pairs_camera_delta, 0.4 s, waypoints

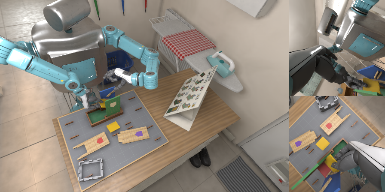R -253 42 940, 68 9 73, -47 82 34, 1, tips 14 39 124, 20 57 126, 4 53 124. L -175 -69 841, -73 46 51, 64 72 26, 42, tips 15 -8 125, 15 -86 126, 6 -44 74. Base. Camera 1814, 12 -60 -79

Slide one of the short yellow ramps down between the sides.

R: position x=+14 y=+2 z=+19 rotation rx=-0.3 ry=-0.6 rz=+0.4 grip=-1 thumb thumb_x=+0 thumb_y=+6 thumb_z=-2 index index_x=+0 index_y=-2 index_z=+0 middle middle_x=+0 middle_y=-5 middle_z=-3 | L: position x=+0 y=+0 z=-1 grip=+1 thumb thumb_x=-1 thumb_y=+1 thumb_z=+0 index index_x=+0 index_y=-1 index_z=+0 middle middle_x=+0 middle_y=+0 middle_z=+0 | base forward=+0 left=-1 turn_left=+0.0
